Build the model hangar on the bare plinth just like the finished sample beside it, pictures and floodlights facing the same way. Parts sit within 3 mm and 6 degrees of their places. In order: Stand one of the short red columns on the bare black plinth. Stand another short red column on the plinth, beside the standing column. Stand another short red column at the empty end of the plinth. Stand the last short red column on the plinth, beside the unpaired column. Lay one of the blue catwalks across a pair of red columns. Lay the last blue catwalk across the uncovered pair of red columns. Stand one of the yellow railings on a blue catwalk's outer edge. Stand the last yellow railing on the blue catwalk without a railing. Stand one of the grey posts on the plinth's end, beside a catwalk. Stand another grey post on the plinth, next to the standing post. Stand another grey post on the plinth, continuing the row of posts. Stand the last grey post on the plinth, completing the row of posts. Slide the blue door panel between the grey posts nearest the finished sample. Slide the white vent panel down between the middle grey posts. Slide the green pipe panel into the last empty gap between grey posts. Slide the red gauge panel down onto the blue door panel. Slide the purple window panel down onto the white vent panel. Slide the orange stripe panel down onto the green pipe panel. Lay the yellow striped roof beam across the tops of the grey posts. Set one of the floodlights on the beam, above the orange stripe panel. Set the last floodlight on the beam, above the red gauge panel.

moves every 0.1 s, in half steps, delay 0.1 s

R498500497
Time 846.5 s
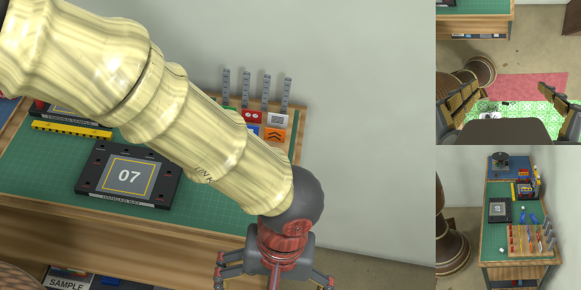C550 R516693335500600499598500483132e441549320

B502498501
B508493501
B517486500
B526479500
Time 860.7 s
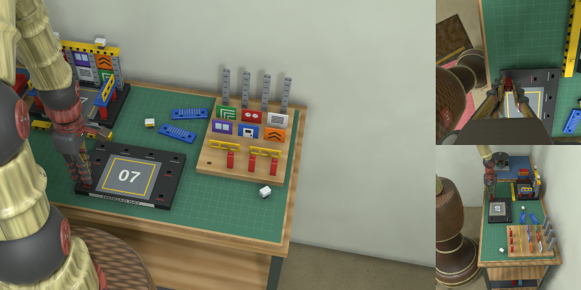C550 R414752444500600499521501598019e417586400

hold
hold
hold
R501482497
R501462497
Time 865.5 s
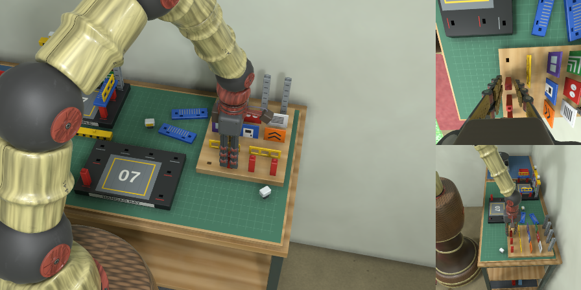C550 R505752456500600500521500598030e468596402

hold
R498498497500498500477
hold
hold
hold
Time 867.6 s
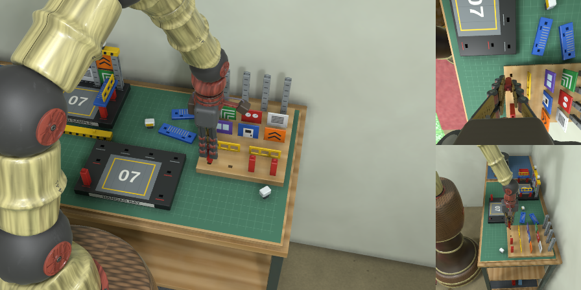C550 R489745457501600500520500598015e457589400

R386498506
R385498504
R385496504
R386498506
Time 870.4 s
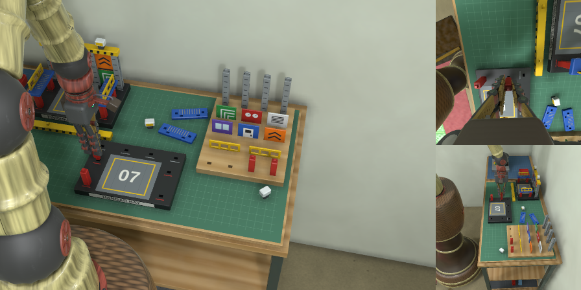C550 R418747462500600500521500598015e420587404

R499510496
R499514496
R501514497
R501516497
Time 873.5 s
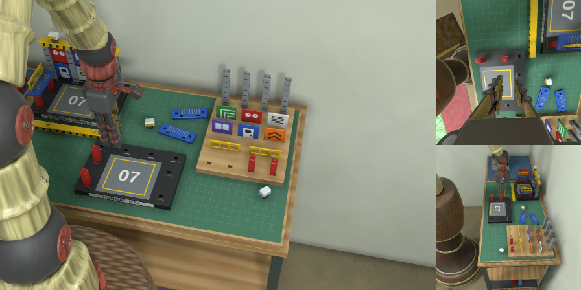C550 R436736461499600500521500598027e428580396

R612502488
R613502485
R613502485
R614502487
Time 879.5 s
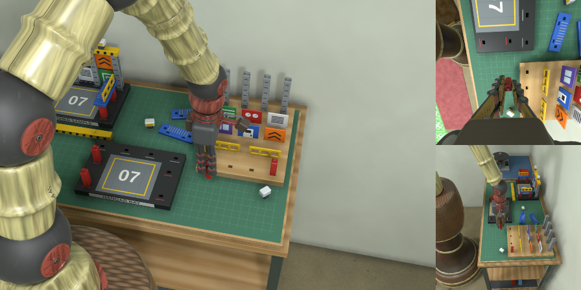C550 R489745443501600500521500598015e457586393

R398496462
R409500464
R425500470
R449506481
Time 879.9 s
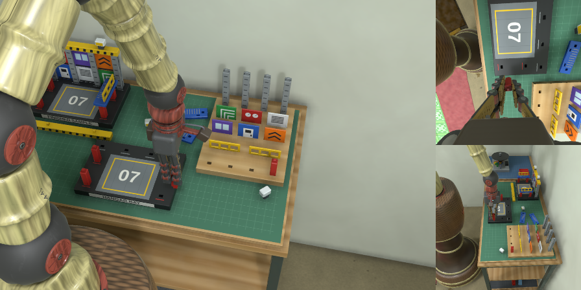C550 R468744436501600500521500598015e446581389

R472514487
R491516494
R498512497
hold
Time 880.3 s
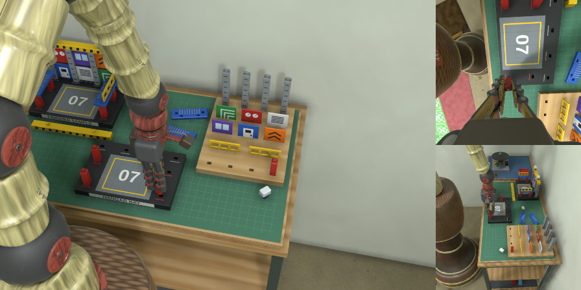C550 R461746433500600499521501598015e443581389

hold
hold
hold
hold
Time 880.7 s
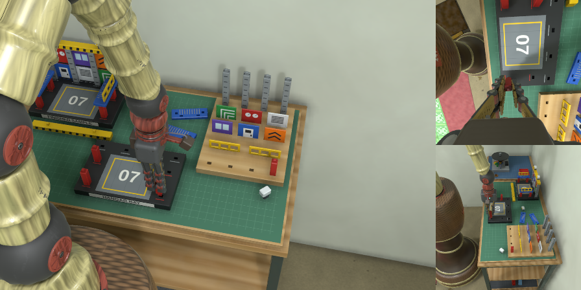C550 R461747433500600500521500598015e444582390

R503500498
hold
hold
hold
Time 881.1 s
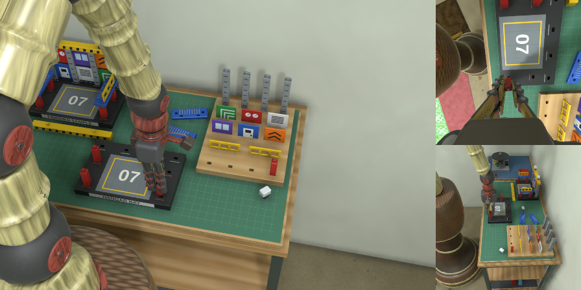C550 R461747433500600500521501598015e444582390

R501506497
R499512498
R499516498
R502516499
R501516497
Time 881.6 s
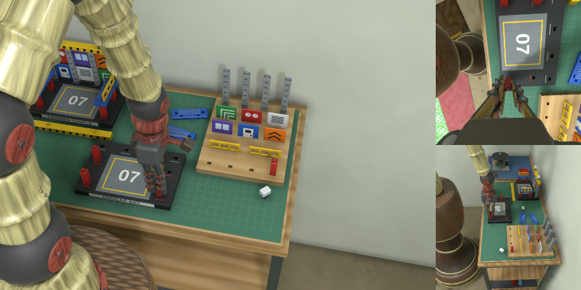C550 R461749433500600499521501598015e444583391

R501516497
hold
hold
hold
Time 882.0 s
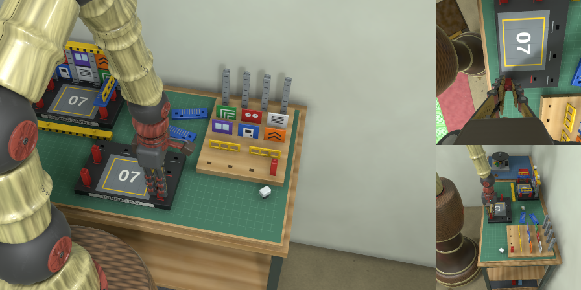C550 R461752433500600499521501598015e445585393

R501502497500498500512
hold
hold
hold
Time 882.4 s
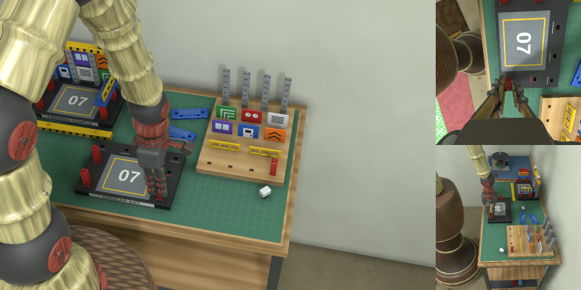C550 R461752433500600500520501598015e445585393

hold
hold
hold
hold
hold
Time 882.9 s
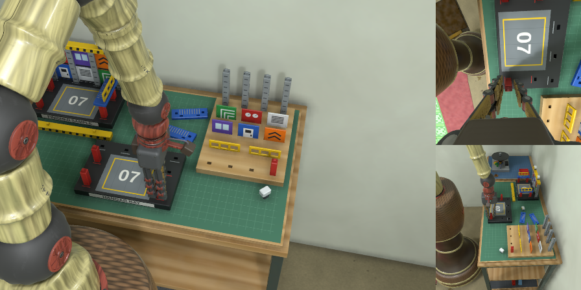C550 R461752433500600499520501598027e445585393

hold
R499480498
R499462498
R501446497
R505444497
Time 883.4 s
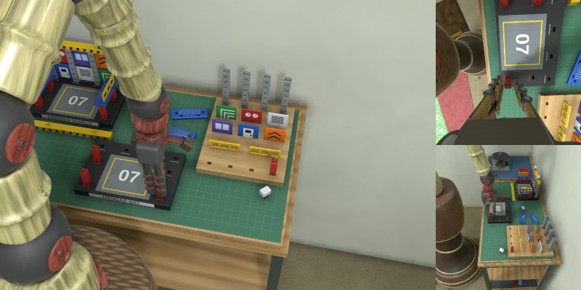C550 R461747433500600500520500598027e444583391

R530444506
R562452514500500500503
R594472522
R609492524
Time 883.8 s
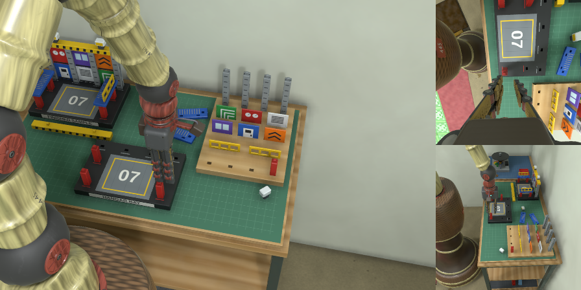C550 R469737435500600500520500598027e444577384

R616502526
R616504526
R615502525
R615502525
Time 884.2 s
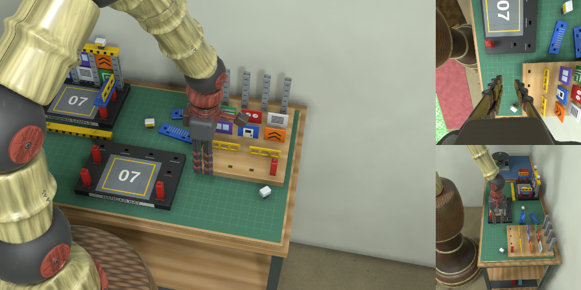C550 R492737441499600499520501598030e455581387

R615502525
R613502526
R613502526
R608502525
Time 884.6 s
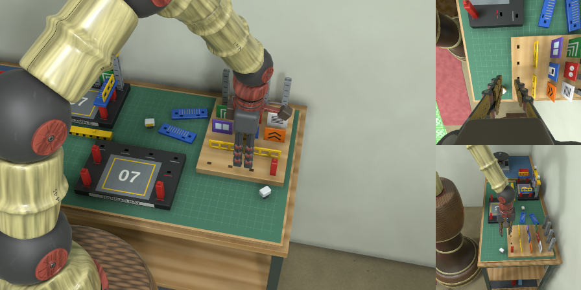C550 R516737446499600499520501598030e467587391

R585508520
R559512513
R528514506
R508512502
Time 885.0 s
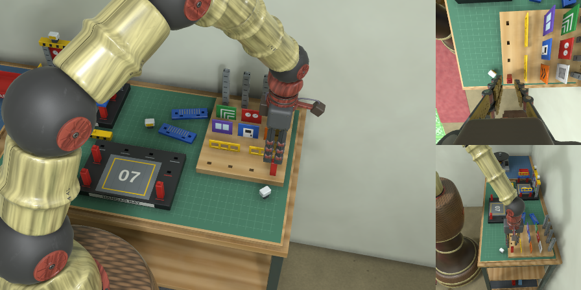C550 R532739450499600499520501598030e477594394

hold
hold
hold
hold
hold
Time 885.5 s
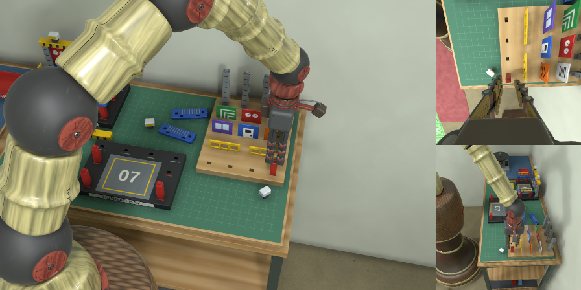C550 R533741450500600500520500598030e479596395

hold
R496498498
R495498496
hold
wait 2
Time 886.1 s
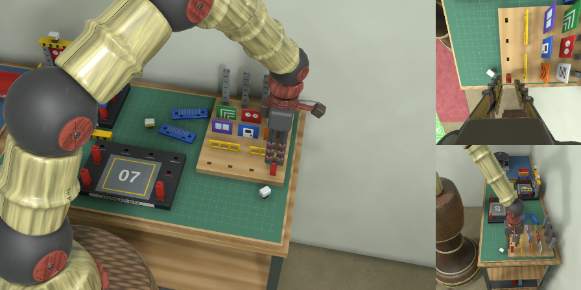C550 R532741450500600500520500598030e478595395

R497512499
R497526499502502499500
R496540498
R498544497
R498540497
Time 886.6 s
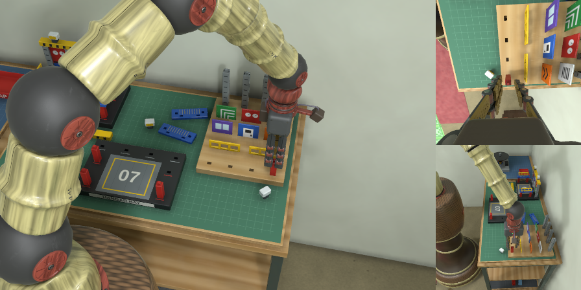C550 R532745451500600500521500598030e480598396

R499530498
R499516498
hold
hold
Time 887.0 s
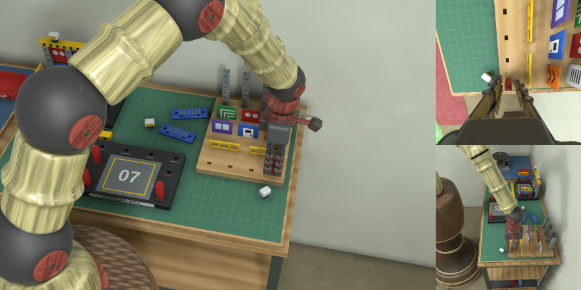C550 R532752450500600500521500598030e482602399

R498496497500500500477
hold
hold
hold
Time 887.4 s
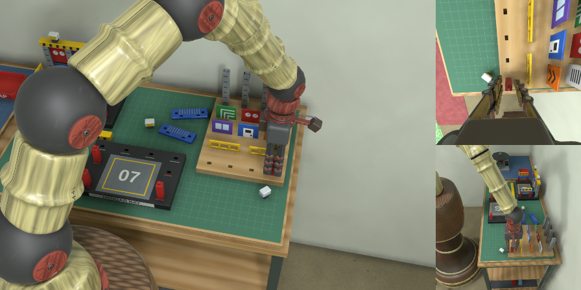C550 R532752450500600500521500598030e482602398

hold
hold
hold
hold
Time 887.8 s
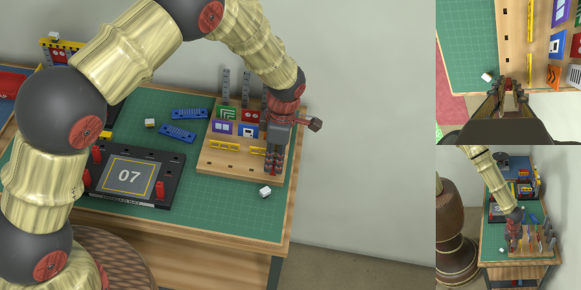C550 R533752450500600500521500598016e482602398

hold
hold
hold
hold
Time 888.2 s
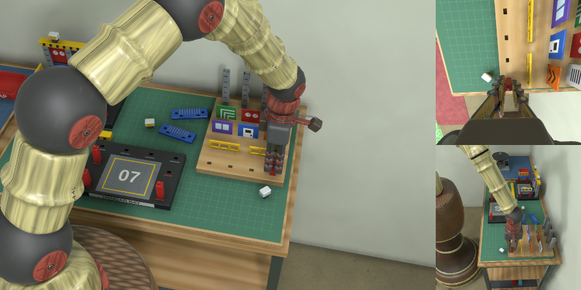C550 R532752450500600500521500598015e482602398

R496482498
R492464498
R466458499
R433470496
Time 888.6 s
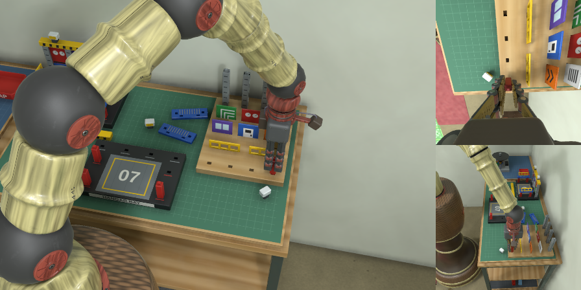C550 R532749451501600500521500598015e480600397

R403484499
R390492501
R383496501
R382496499
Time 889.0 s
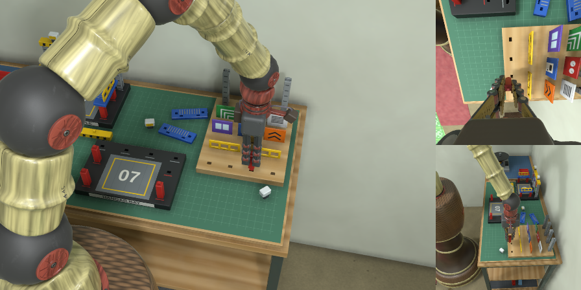C550 R515745451501600500521500598015e470593397

R382498499
R382498499
R382498499
R385496500
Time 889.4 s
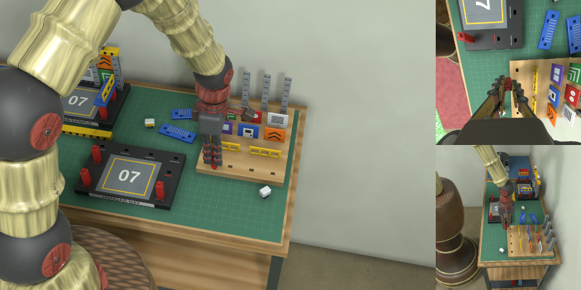C550 R492744451501600500521500598015e458588397

R394496499
R406500500
R435506500
R463514498
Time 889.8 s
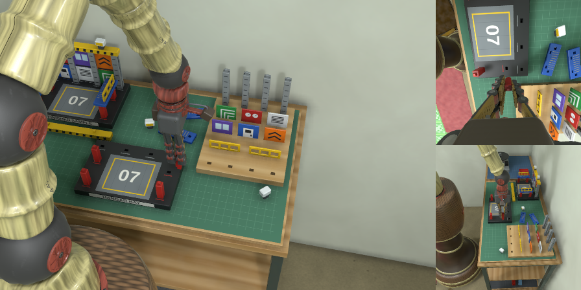C550 R470744452501600500521500598015e447585397

R486514500
R496512498
R501506497501498502500
hold
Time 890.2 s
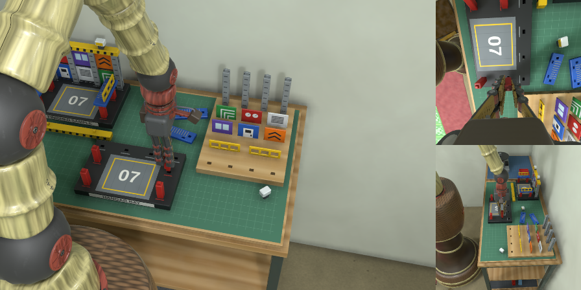C550 R465747452500600500521500598015e445586398

R501498497
hold
hold
hold
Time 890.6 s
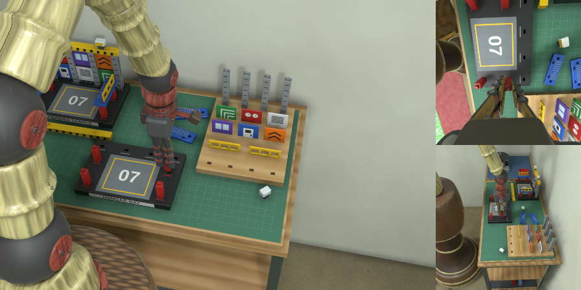C550 R465747452500600500520500598015e445586398

hold
R503500498
hold
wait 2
R501504497
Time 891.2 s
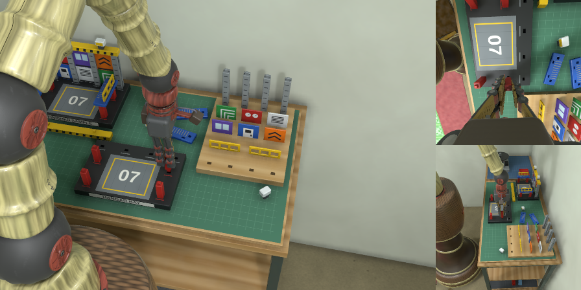C550 R465747452500600500520500598015e446586399

R499510496500502500500
R499514496
R499516498
R501516497
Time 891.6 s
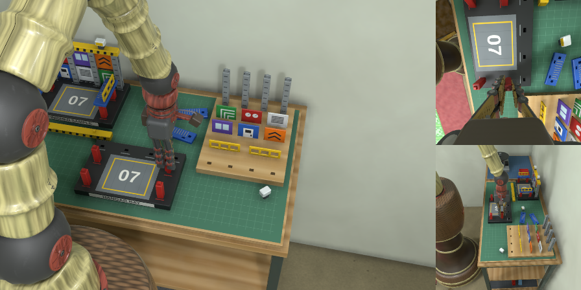C550 R465749452500600500521500598015e446587400

R501516497
R501508497
hold
hold
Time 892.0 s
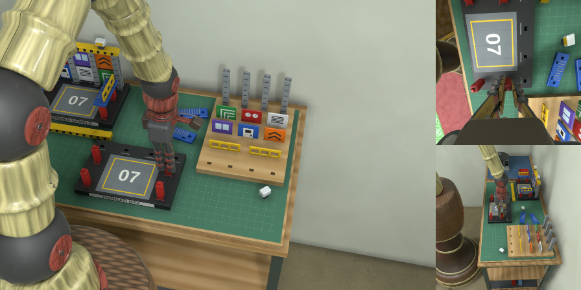C550 R465752452500600500521500598015e447589401

R501502497500500500512
hold
hold
hold
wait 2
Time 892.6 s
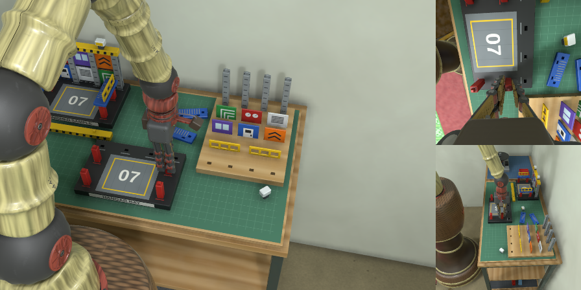C550 R465752452500600500521500598020e447590402

hold
hold
R499498498
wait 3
R501480497
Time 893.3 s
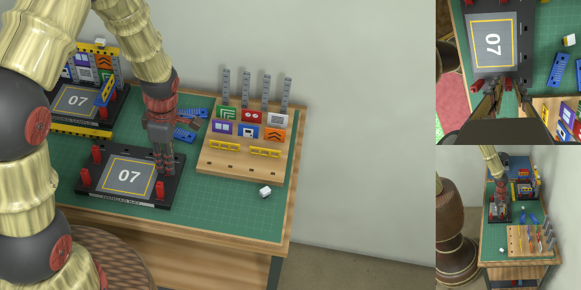C550 R465752452500600500521500598027e447589402

R501462497
R501446497
R499446498
R503440519500502500500
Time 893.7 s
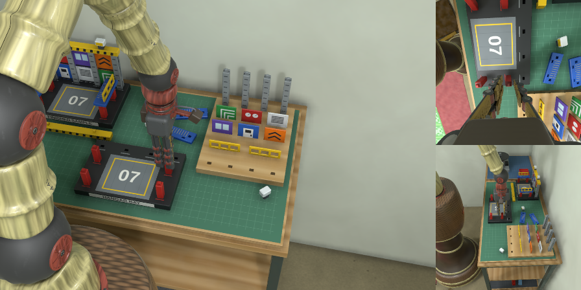C550 R465744452500600500521500598027e445585398

R504444543500506500523
R507478572500512500500
R509522590498516501500
R510552599498516501500
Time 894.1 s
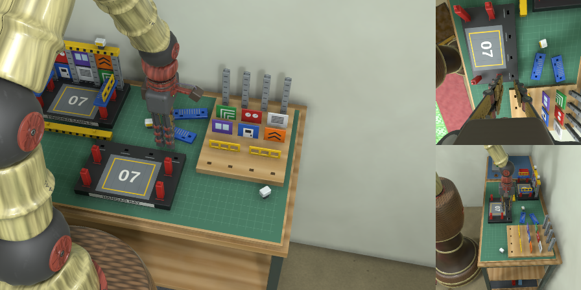C550 R466737462500600500527500596027e443582396

R511556600501516502500
R509554593503516501500
R508554581503514501500
R506554556503510498500
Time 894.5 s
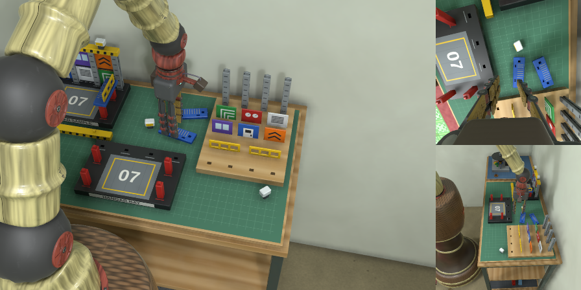C550 R468748482499600499537501593047e447595413

R505550533
R501536509
R501518502
hold
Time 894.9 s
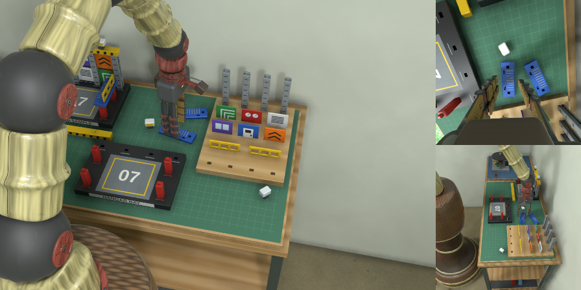C550 R469757489500600499540500591050e448605421

R499500498
R499500498
hold
hold
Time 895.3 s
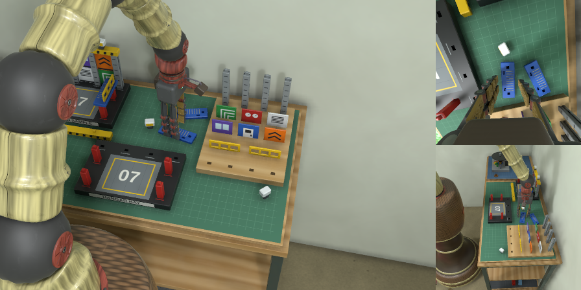C550 R469757489500600500540500592050e448605421

R501508497
R501518497500502500500
R499526496
R501522497
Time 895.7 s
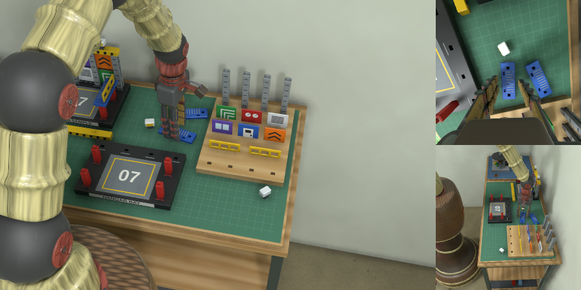C550 R469760489500600500541500591050e448606422

R501514497
hold
hold
R499498498501500502474
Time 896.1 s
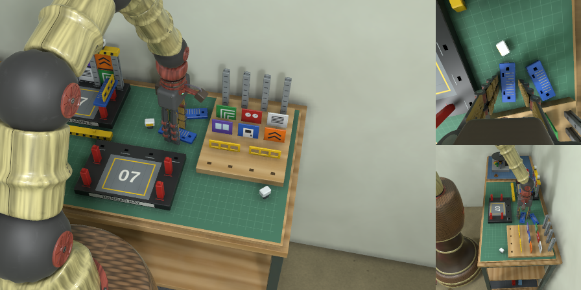C550 R469763489500600500541500591050e449609423

R499498498
hold
R501498497
hold
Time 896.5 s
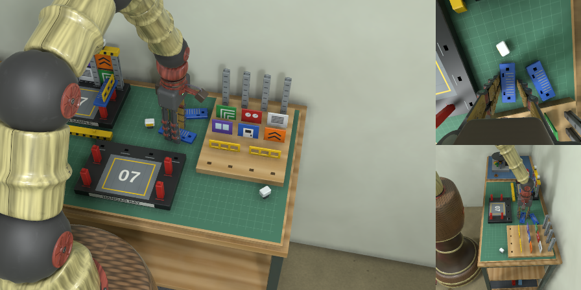C550 R469763489500600500541500591040e449609423

hold
hold
hold
hold
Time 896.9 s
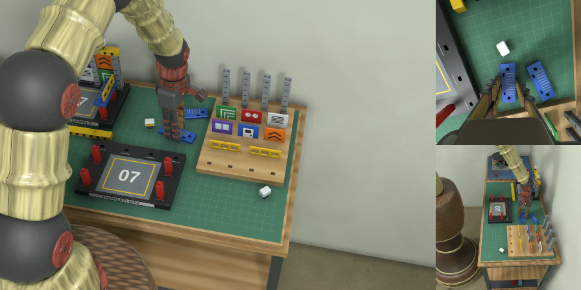C550 R469763489500600500541500591035e449609423

hold
hold
hold
R498478497
R494456494500504500500
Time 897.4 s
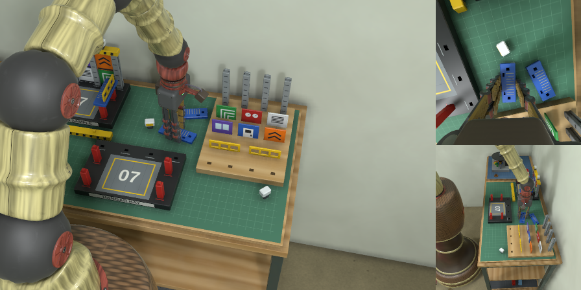C550 R469762489500600500541500591035e449609423

R480434484500516500500
R464432471500526500500
R452444464500534500500
R449464462498538501500
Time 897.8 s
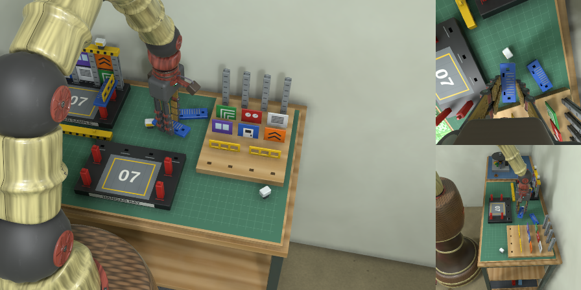C550 R464750486500600501552499585035e446600417

R446480462498540501500
R447482463498540501500
R449482462498538501500
R449482459498538501500
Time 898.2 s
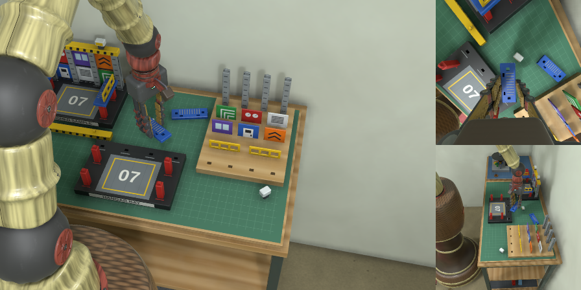C550 R453746478500600500574499568035e439593411

R449482459498540501500
R447482460500540500500
R449482462501540502500
R447484460499538503500
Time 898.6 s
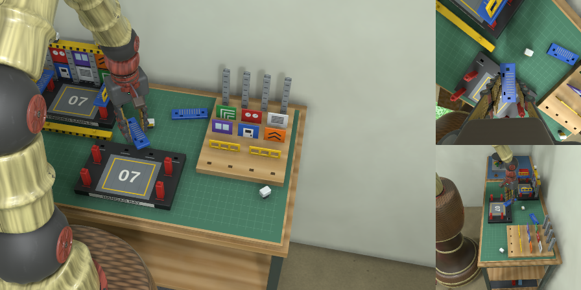C550 R442742471501600500589499545035e433587406

R450484461498538501500
R449482462498538501500
R449482462498540501500
R449482462501540502500
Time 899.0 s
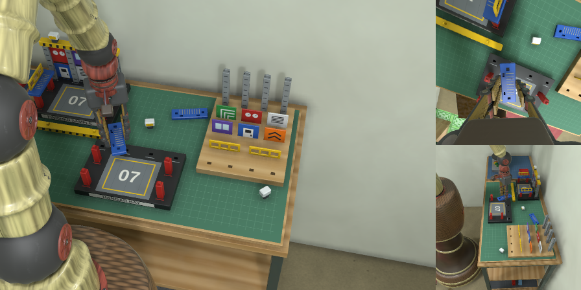C550 R432739464500600500598500519035e428583400

R450482461500540500500
R450484461498538501500
R454492463498534501500
R462504468499530503500
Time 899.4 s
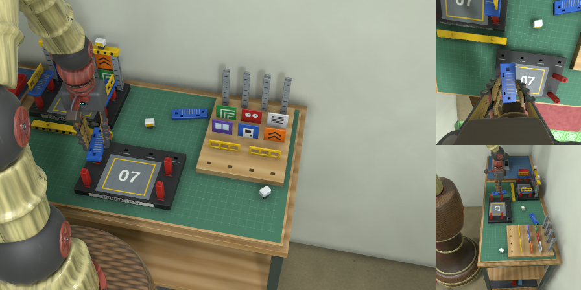C550 R421736456501600500600499492035e422579394

R476516478499520503500
R487522487500512500500
R497520495500504500500
R501512497
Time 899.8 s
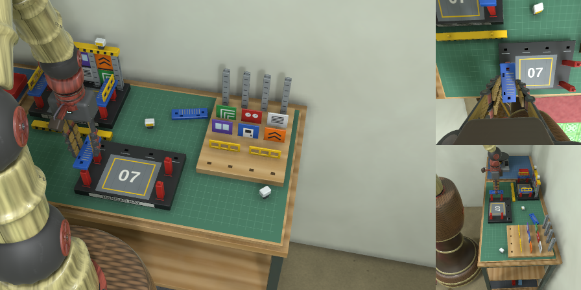C550 R416739453500600500598500479035e420580393

hold
R501500497
hold
hold
